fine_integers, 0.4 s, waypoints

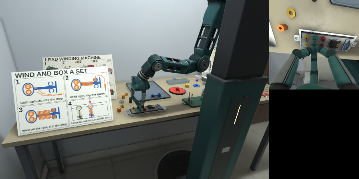R 69 391 58, 0 0 -100, -37 -93 0, 0, tips 0 -6 153, 6 3 153, -6 4 153. Base. Camera -637 615 468, 88 -24 -40, -26 -97 1
6908,39136,5787,30839,-5853,-22,0,0,-626,15306,575,332,15303,-638,368,15270,0,0,0

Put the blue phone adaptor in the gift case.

9007,37572,13828,30406,-9387,-199,2755,0,-2302,15211,2040,1169,15242,-1979,1192,15198,2,-1,-2
